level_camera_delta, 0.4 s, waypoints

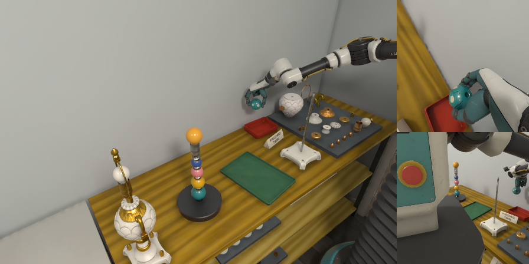R 250 666 1161, 0 100 0, -90 0 44, 49, tips 15 13 124, 24 77 126, 7 76 126, -10 43 56, -22 42 51. Base. Camera 855, -3 58 82, 100 6 0

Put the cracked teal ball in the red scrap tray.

R544601539500500500485t502527495i498486498m499487496r500500500l500500500 B500500500
